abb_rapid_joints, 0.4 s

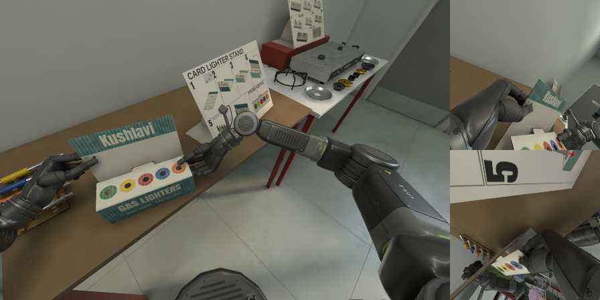R joints 71 37 -71 96 111 -58 119, 462 31 83, -23 97 1, 9 3 -100, 0, tips 15 43 124, 21 54 125, 4 53 125, -13 51 121, -29 49 109. L joints -2 44 11 115 115 -31 15, 468 249 134, 25 -97 -8, -95 -23 -19, 0, tips 21 -44 124, 25 -57 128, 8 -51 124, -10 -43 56, -22 -42 51. Torso joints 208. Base. Camera 137 -18 491, 64 -16 -75, -21 -98 3
T_ROB_R: MoveAbsJ [71.0,36.6,-70.8,96.3,110.8,-58.1,118.8], vmax, fine, tool0;
T_ROB_R: g_MoveTo 0.0;
T_ROB_R: Set_thumb [15.3,42.6,124.2];
T_ROB_R: Set_index [21.3,53.6,125.4];
T_ROB_R: Set_middle [3.6,52.8,124.7];
T_ROB_R: Set_ring [-12.8,51.2,121.2];
T_ROB_R: Set_little [-28.5,49.2,108.8];
T_ROB_L: MoveAbsJ [-1.9,43.8,10.5,114.9,115.4,-31.2,14.8], vmax, fine, tool0;
T_ROB_L: g_MoveTo 0.0;
T_ROB_L: Set_thumb [21.0,-44.0,124.2];
T_ROB_L: Set_index [25.1,-56.9,127.5];
T_ROB_L: Set_middle [8.1,-50.5,123.7];
T_ROB_L: Set_ring [-10.4,-42.8,55.8];
T_ROB_L: Set_little [-21.7,-41.8,50.6];
Set_torso [207.7];
Set_base [0.0,0.0,0.0];

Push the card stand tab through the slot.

T_ROB_R: MoveAbsJ [70.9,36.7,-70.8,96.4,110.8,-58.1,118.8], vmax, fine, tool0;
T_ROB_R: Set_thumb [15.7,76.6,105.2];
T_ROB_R: Set_index [19.7,32.5,114.7];
T_ROB_R: Set_middle [4.6,46.1,121.6];
T_ROB_R: Set_ring [-11.8,45.7,118.1];
T_ROB_R: Set_little [-27.9,47.7,108.1];
T_ROB_L: MoveAbsJ [-2.4,43.3,10.6,115.1,115.2,-31.4,14.1], vmax, fine, tool0;
T_ROB_L: Set_thumb [11.7,-80.1,102.1];
T_ROB_L: Set_index [17.2,-29.0,114.6];
T_ROB_L: Set_middle [4.7,-40.1,117.5];
T_ROB_L: Set_ring [-10.6,-43.1,55.7];
T_ROB_L: Set_little [-21.3,-41.8,50.5];
Set_base [0.0,-0.1,0.0];
